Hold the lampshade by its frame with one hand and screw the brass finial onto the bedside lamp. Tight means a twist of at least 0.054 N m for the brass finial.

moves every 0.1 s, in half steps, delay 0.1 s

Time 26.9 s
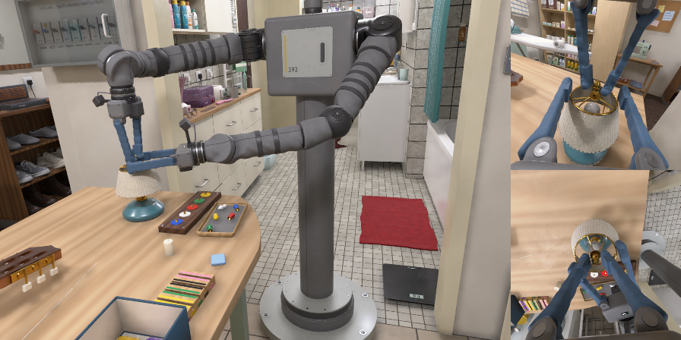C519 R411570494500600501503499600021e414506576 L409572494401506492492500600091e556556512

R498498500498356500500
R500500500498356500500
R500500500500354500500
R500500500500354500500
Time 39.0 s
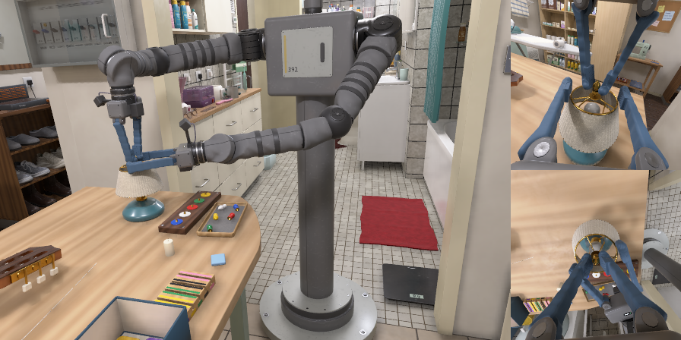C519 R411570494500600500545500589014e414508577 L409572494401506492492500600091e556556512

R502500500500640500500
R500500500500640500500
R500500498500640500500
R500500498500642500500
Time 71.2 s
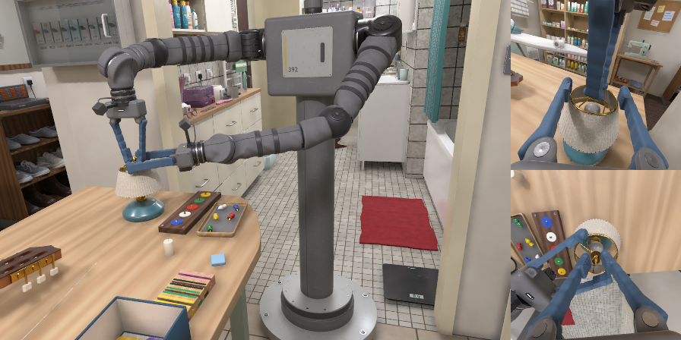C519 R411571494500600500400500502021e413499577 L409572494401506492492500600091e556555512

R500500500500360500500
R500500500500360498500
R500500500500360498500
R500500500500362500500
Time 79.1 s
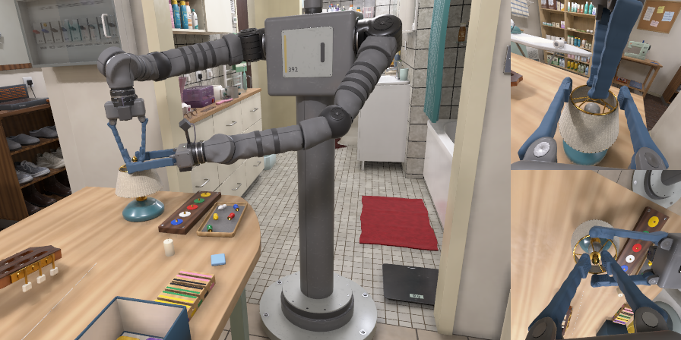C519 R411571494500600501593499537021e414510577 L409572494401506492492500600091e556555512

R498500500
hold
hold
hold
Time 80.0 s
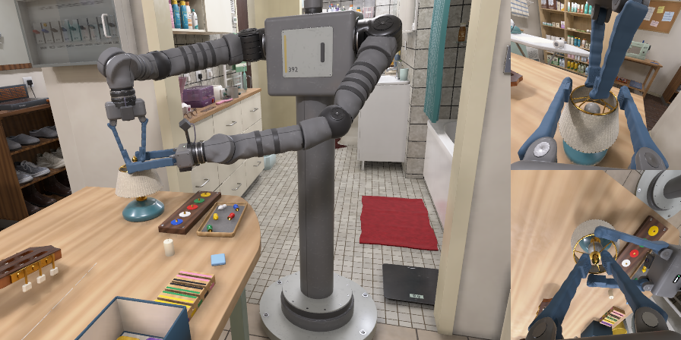C519 R411572494500600500594500533021e414511577 L409572494401506492492500600091e556555512

R500500500500572500500
R502500500500574500500
R500498500500572500500
R500498500500552500495
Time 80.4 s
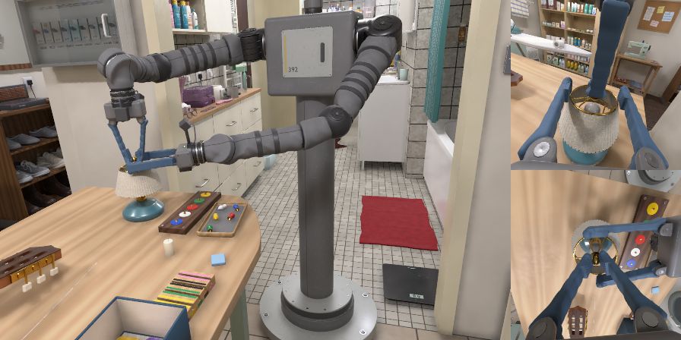C519 R411572494500600500600500494013e415513577 L409572494401506492492500600091e556555512

R500496498500530500504
hold
hold
hold
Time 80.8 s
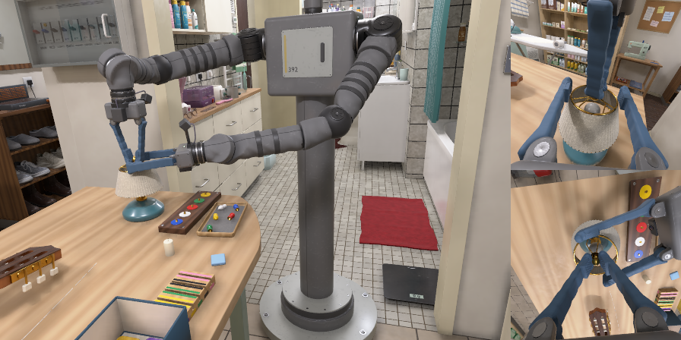C519 R411572494500600501597500477012e415514577 L409572494401506492492500600091e556555512

hold
hold
hold
R500496498498500500516
hold
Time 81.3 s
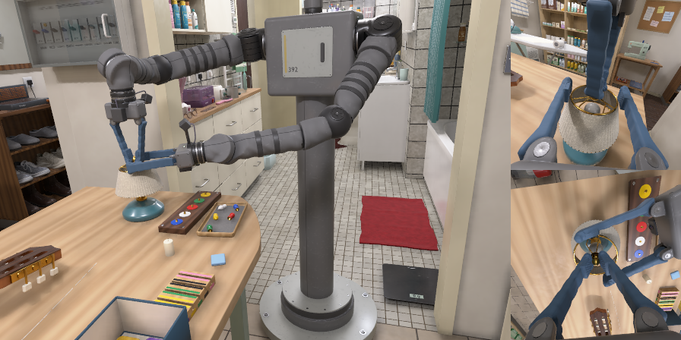C519 R411571493500600500597500477027e415514576 L409572494401506492492500600091e556555512

R500502502500500500500
hold
hold
hold
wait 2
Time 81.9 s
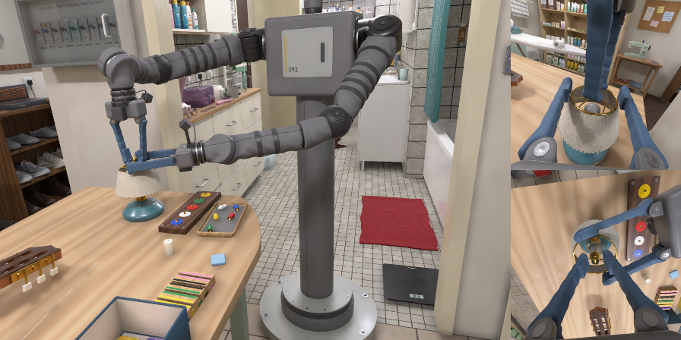C519 R411572494500600500597500477028e415514577 L409572494401506492492500600091e556555512

R498500500500500500512 L500506500500500498533
L500502500
R500496500
R500490500 L502500500
R500478500 L508498501
R500468502 L516492503
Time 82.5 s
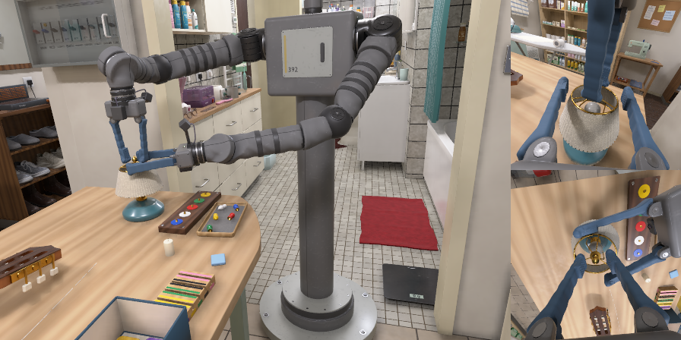C519 R411570494500600500597500477040e414513577 L409572494401507492492500600124e556555511

R503454505495500503500 L532488503
R508442511491500507500 L546482503
R515432519484500512500 L564478506
R520428528479500515500 L574474506
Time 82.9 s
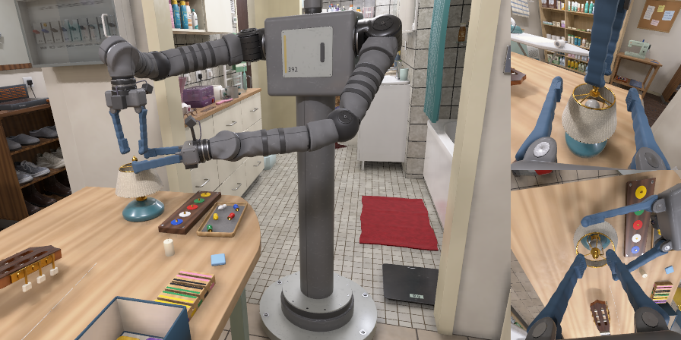C519 R412562495497600496597502477040e412510580 L416570495401507492492500600124e564559509

R522430530475500516500 L582472505
R522438530475500516500 L582470507
R518452525480500513500 L578472506
R513468518486500510500 L568476507
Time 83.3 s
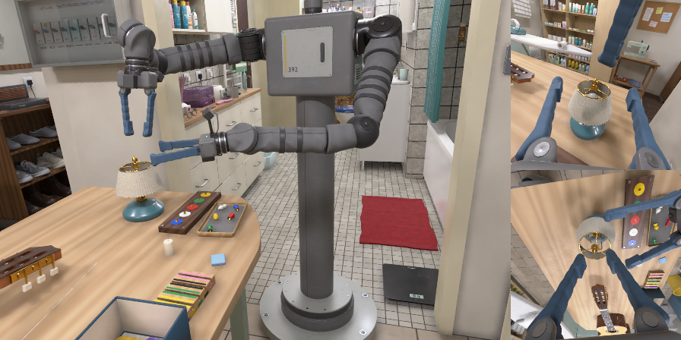C519 R415551500488598482597508476040e409508591 L429565496401507492492500600124e577563505

R507482509 L552482504
L536488504
L520492501
R500498500
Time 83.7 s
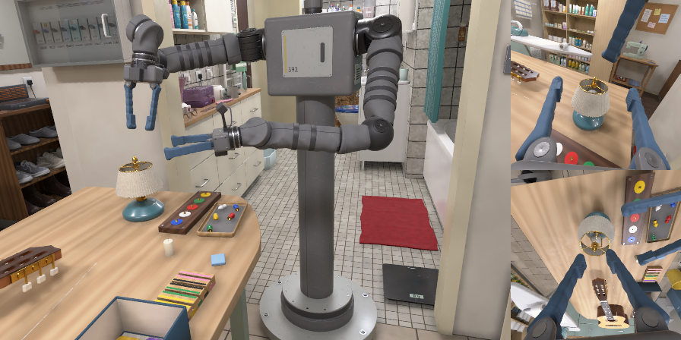C519 R416549501485597479597509476040e408508593 L436563496401507492492500600124e584564503

hold
hold
hold
hold
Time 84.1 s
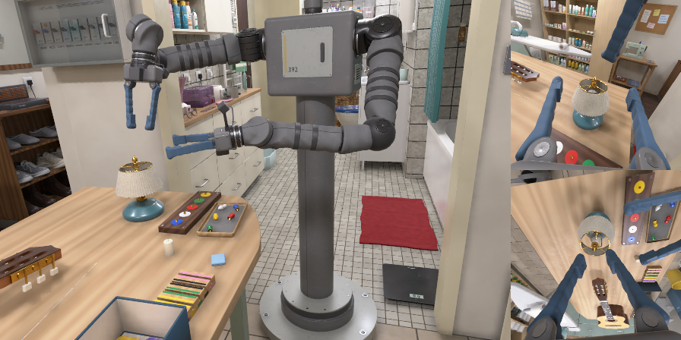C519 R416549501485597479597509476040e408508593 L436563496401507492492500600124e585564503

hold
hold
hold
hold
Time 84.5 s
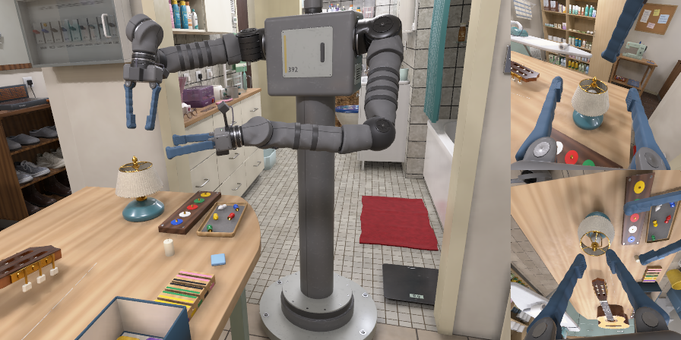C519 R416549501485597479597509476040e408508593 L436563496401507492492500600124e585564503

hold
hold
hold
hold
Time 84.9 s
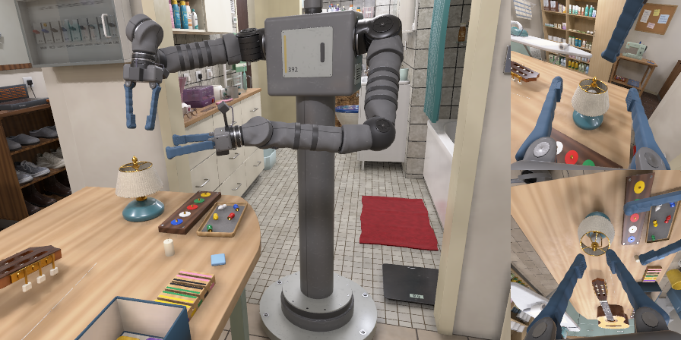C519 R416549501485597479597509476040e408508593 L436563496401507492492500600124e585564503

done
